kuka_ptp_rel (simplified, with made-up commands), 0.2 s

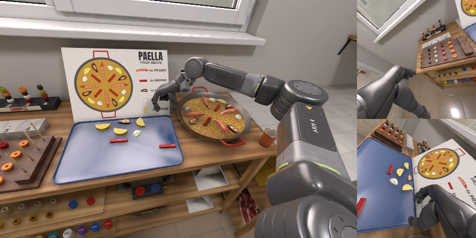R joints 111 68 -101 88 107 -55 -22, 558 -362 89, 0 0 -100, 79 61 0, 42, tips 15 18 125, 24 75 126, 6 76 126, -10 40 66, -21 39 60. L joints 75 76 -27 112 80 -98 28, 444 400 240, 0 0 -100, -100 0 0, 96, tips 15 12 123, 21 -106 124, 4 -106 125, -13 -107 122, -28 -104 102. Torso joints 189. Base. Head -39 34. Camera 139 -56 481, 56 -52 -65, -62 -78 10

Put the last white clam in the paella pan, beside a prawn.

R: PTP_REL {A1 -0.70, A2 -4.48, A3 -2.37, A4 4.95, A5 -6.13, A6 5.07, A7 10.62}
R: GRIP(42.2)
L: PTP_REL {A1 -0.23, A2 0.06, A3 -0.05, A4 0.05, A5 -0.04, A6 0.20, A7 0.02}
SET_torso({t1 0.9})
